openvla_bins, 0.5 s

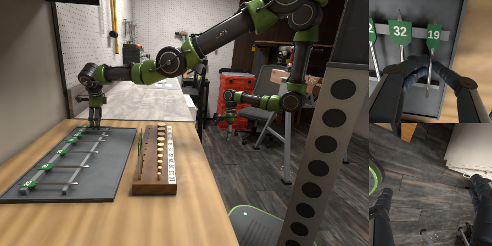R 233 54 1331, -33 77 55, -42 -64 64, 126, tips 0 -75 146, 12 74 147, -12 74 147. L -395 10 943, -10 96 25, -9 -26 96, 4, tips 0 11 147, 12 -10 148, -12 -10 148. Base. Camera 1177, 6 -94 -34

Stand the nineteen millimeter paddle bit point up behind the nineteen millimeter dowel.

128 128 128 128 128 128 255 128 128 128 128 128 128 128 128 128 147 114 103 133 123 155 0 128 121 123 128 133 125 128 132 125 128 128 128
